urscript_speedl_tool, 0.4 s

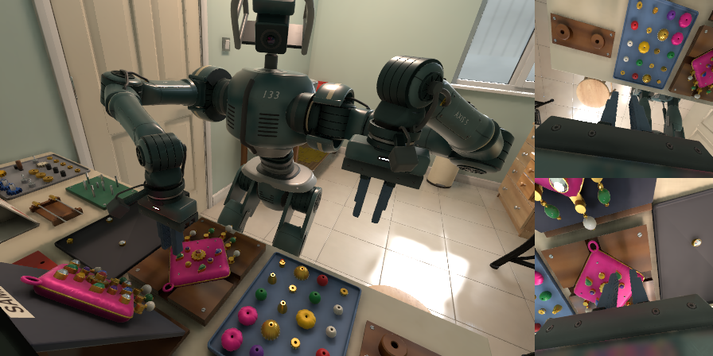R -171 386 412, -1 100 0, -88 0 47, 21. L 188 240 362, -1 100 1, -89 -1 46, 20. Base. Camera 451, 3 46 89, 100 -7 0

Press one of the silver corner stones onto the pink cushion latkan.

speedl(in_tool([0.024, 0.218, 0.007, 0.00, 0.00, 0.00]), a=5) # right
rq_move(207) # right
speedl(in_tool([0.000, 0.000, 0.000, 0.00, 0.00, 0.00]), a=5) # left
rq_move(209) # left
set_base([0.000, 0.000, 0.000])
